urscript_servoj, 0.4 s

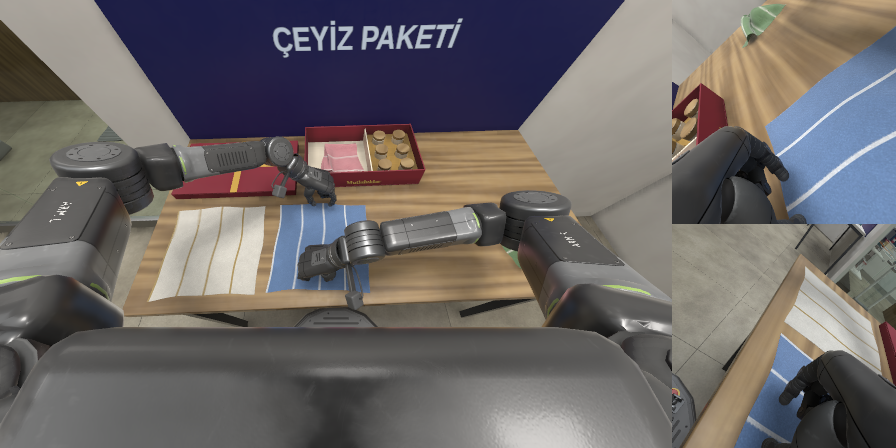R joints 59 27 -100 121 46 -49 13, 229 50 31, 0 0 -100, 2 100 0, 22, tips 15 21 124, 15 72 126, 6 44 74, -10 40 66, -21 39 60. L joints 75 28 -102 78 113 -43 -57, 468 44 32, 0 0 -100, 1 100 0, 22, tips 15 -21 124, 15 -72 126, 6 -43 74, -10 -40 66, -21 -39 59. Torso joints 342. Base. Head 0 60. Camera 65 0 616, 49 0 -87, 0 -100 0
servoj([1.0330, 0.4684, -1.7397, 2.1175, 0.7977, -0.8625, 0.2225]) # right
rq_move(197) # right
set_thumb([0.015, 0.021, 0.124]) # right
set_index([0.015, 0.072, 0.126]) # right
set_middle([0.006, 0.044, 0.074]) # right
set_ring([-0.010, 0.040, 0.066]) # right
set_little([-0.021, 0.039, 0.060]) # right
servoj([1.3162, 0.4962, -1.7798, 1.3676, 1.9725, -0.7439, -0.9951]) # left
rq_move(197) # left
set_thumb([0.015, -0.021, 0.124]) # left
set_index([0.015, -0.072, 0.126]) # left
set_middle([0.006, -0.043, 0.074]) # left
set_ring([-0.010, -0.040, 0.066]) # left
set_little([-0.021, -0.039, 0.059]) # left
set_torso([0.342])
set_base([0.000, 0.000, 0.0000])
set_head([0.0002, 1.0460])

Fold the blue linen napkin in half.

servoj([1.0234, 0.4702, -1.7445, 2.1047, 0.7896, -0.8505, 0.2149]) # right
rq_move(198) # right
set_index([0.015, 0.073, 0.126]) # right
servoj([1.3023, 0.4917, -1.7766, 1.3530, 1.9701, -0.7403, -1.0071]) # left
rq_move(198) # left
set_index([0.015, -0.073, 0.125]) # left
